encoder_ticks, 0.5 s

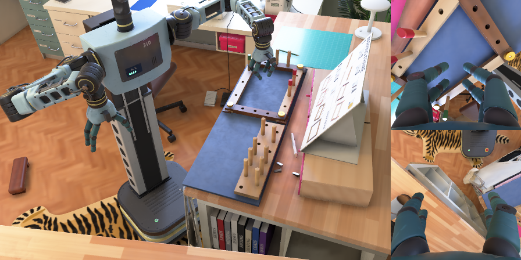R joints 115 69 -87 110 109 -111 -45, 401 -300 1218, 0 0 -100, 0 100 0, 112, tips 19 -66 131, 19 66 131, -19 66 131, -19 -66 131. L joints 75 98 -73 119 -89 91 -85, 356 433 1061, 0 3 -100, -27 -96 -3, 25, tips 18 20 131, 19 -21 131, -19 -21 131, -19 21 131. Torso joints 768. Base. Camera 1310 -572 2049, -61 40 -69, 62 78 -9
3355,2830,1060,3304,3283,782,1541,112,19,-66,131,19,66,131,-19,66,131,-19,-66,131,2898,3168,1218,3407,1040,3081,1084,25,18,20,131,19,-21,131,-19,-21,131,-19,21,131,768,0,0,2048

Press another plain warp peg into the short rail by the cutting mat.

3356,2831,1061,3305,3284,782,1542,112,19,-66,131,19,66,131,-19,66,131,-19,-66,131,2905,2847,1249,3279,981,3153,1262,24,18,21,131,19,-21,131,-19,-20,131,-19,21,131,768,0,0,2048
